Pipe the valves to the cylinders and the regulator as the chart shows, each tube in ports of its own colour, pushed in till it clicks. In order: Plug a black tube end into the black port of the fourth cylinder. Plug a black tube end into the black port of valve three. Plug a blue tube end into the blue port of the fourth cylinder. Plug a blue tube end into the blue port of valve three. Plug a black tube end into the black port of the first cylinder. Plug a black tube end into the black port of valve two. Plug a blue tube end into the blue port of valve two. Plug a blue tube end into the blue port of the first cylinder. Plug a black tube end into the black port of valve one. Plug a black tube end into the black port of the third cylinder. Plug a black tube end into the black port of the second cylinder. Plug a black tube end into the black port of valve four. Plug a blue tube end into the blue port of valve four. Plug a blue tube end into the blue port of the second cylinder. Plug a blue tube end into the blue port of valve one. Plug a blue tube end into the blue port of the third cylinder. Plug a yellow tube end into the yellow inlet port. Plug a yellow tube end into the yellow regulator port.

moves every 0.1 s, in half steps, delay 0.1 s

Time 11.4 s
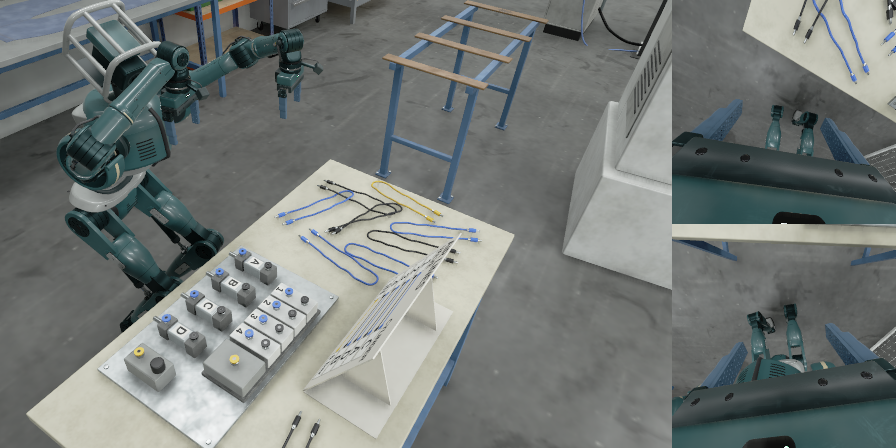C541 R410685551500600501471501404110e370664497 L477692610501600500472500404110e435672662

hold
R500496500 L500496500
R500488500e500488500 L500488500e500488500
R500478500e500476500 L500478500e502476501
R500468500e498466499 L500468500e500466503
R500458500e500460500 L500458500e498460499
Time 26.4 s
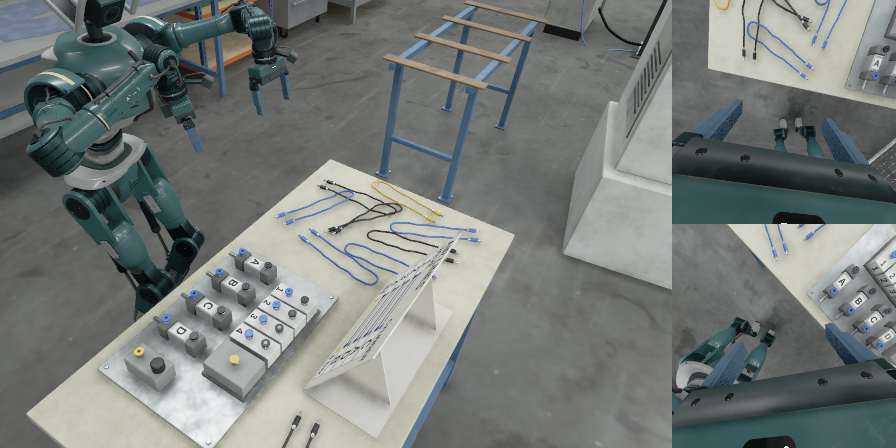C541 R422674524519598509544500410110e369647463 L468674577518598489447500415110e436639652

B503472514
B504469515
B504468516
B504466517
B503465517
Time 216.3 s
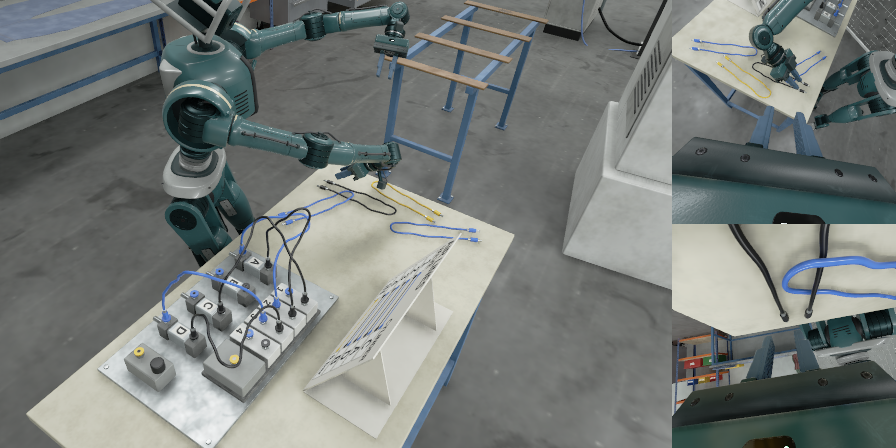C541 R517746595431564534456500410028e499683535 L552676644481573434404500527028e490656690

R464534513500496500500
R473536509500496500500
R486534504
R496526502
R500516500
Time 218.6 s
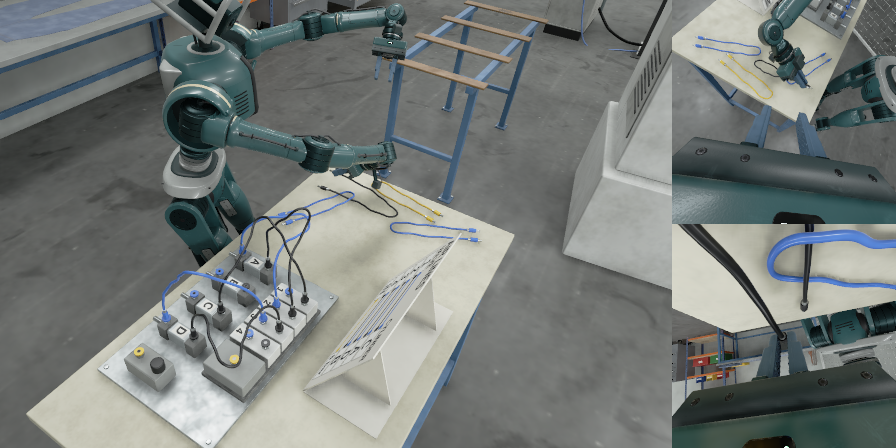C541 R519739592436564543444500417011e500677521 L551679639488574434402500518035e487658695

R574422446502544504500 L487522456503476500500
R576420446502546504500 L485524455504474501500
R576418446502546501500e487478443 L485524455504474501500
R578420444503546500500e486478448 L485524455503476500500
R576422443503544502500e485470458 L485522455503476500500
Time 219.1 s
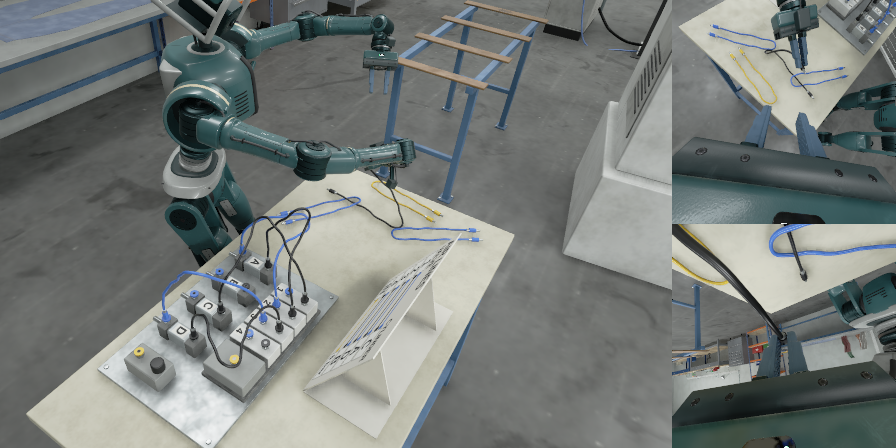C541 R539717578458562566415500447011e497670504 L547685627503576435400500495035e482660700

R574424446503544502500e492466465 L485524455504476501500
R573424451503542500500e488474470 L487522456503478500500e499496502
R569424452503542500500e488480473 L487524456503478500500e500490500
R565424454503542500500 L485526455503478500500
R545430467502536501500 L483540448502484501500
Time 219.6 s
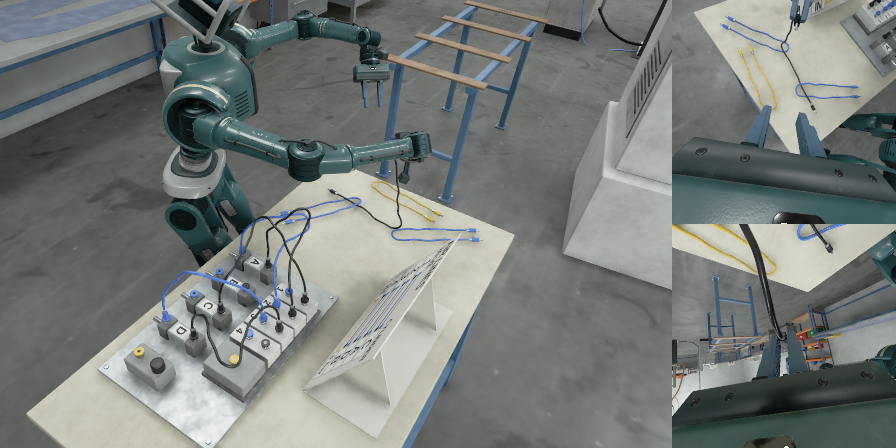C541 R559697564488560579401500485011e494663497 L543691615517578440403500474035e482659700

R521436486502526501500 L484548443499492502500
R503442502500520500500 L482560442497496500500
R491444511501516498500 L483566441
R484446513501514498500 L482566439497502498500
R486448512502514501500 L482568439497502498500e523526467
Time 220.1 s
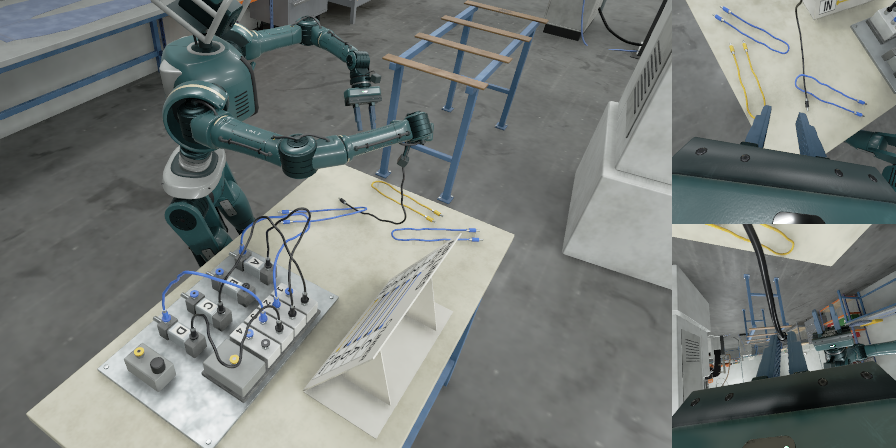C541 R562681562506559580400500507011e489656490 L539706599520578440405500468035e487665694

R487450513502514501500 L483566441496502499500e521522471
R487452513500514500500 L484562443496500499500
R487452510500512500500 L484562446496500499500
R487450513500512500500 L484558446
R490464510500510500500e486472492 L488546457498502499500
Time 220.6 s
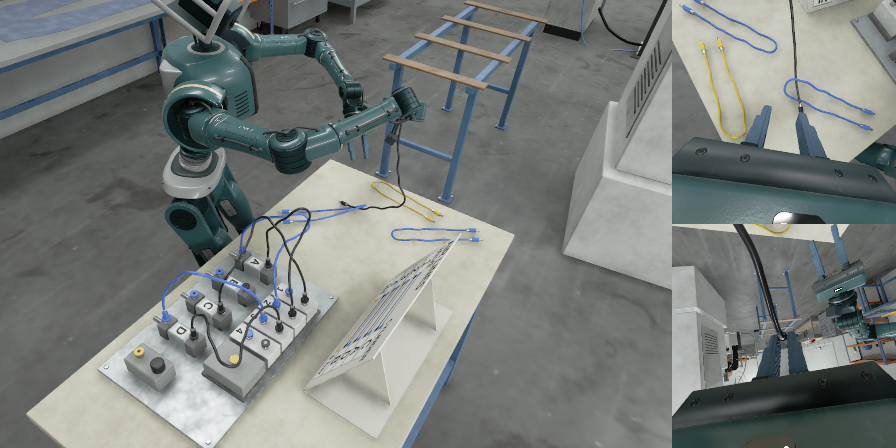C541 R559667565516559579402500519011e486649486 L535724583520575437405500469035e493673684

R493478505500506500500 L491530473498500499500
R498488503 L497514488
hold
R500500500
hold
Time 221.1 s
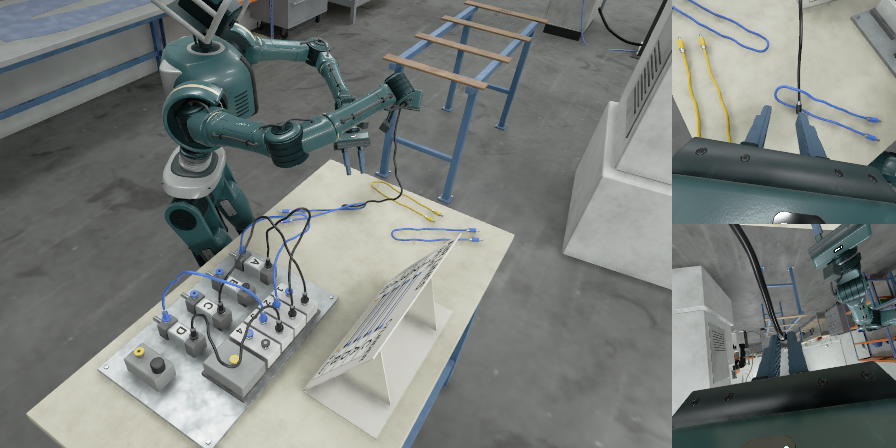C541 R558663567519559578403500523011e485647485 L533729578520574436405500469035e494675682

hold
hold
hold
hold
hold
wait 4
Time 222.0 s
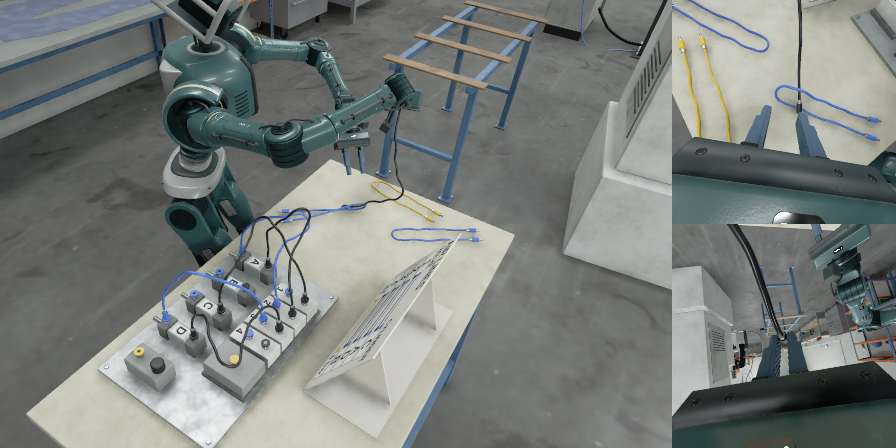C541 R557663566519559578403500523011e485647485 L533729578520574436405500469035e494675682

hold
hold
hold
R499490502500502500500 L498498503
R499476504 L495494509500498500500
R498460509497504500500 L492490517500496500500
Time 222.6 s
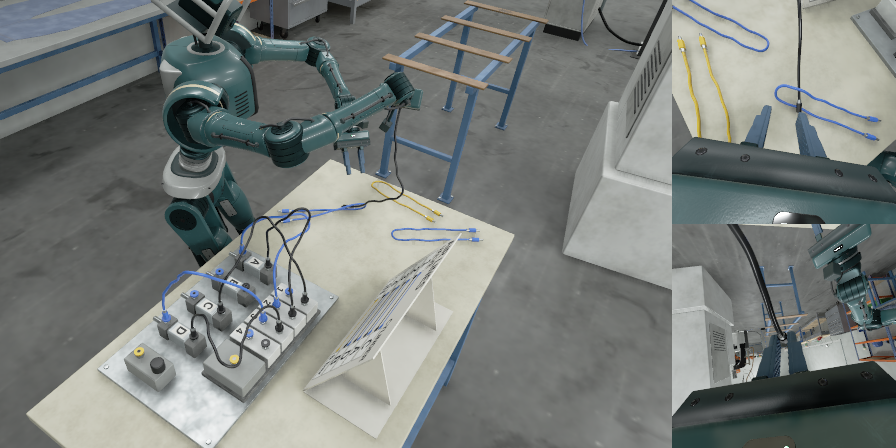C541 R557661567520559578403500524011e484646486 L533729579521574436405500469035e494675683

R497448510494506501500 L488486521500496500500
R496438512494506501500 L487484526500494500500
R497434513496506502500 L486484527500494500500
R497430513496506502500 L486484527500494500500
R496432515494506501500 L484484526500494500500
